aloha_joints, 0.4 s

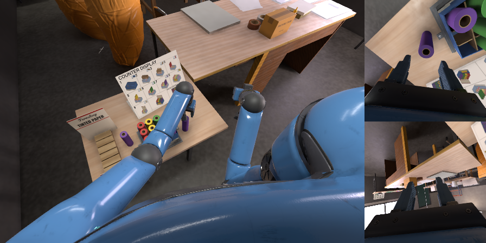R joints 32 -3 133 0 -77 0, 475 -458 1189, 68 -42 -60, 52 85 0, 47. L joints -43 41 55 -1 -88 8, 539 -204 1039, 13 -9 -99, 58 82 0, 63. Torso joints 845. Base. Camera 94 -23 1755, 48 -17 -86, -34 -94 0
[-0.747, 0.722, 0.963, -0.018, -1.529, 0.133, 0.67, 0.553, -0.049, 2.329, 0.005, -1.349, 0.000, 0.50, 0.845, 0.000, 0.000, 0.000]

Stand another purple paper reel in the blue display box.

[-0.747, 0.723, 0.938, -0.018, -1.505, 0.134, 0.67, 0.553, -0.049, 2.329, 0.005, -1.349, 0.000, 0.50, 0.845, 0.000, 0.000, 0.000]
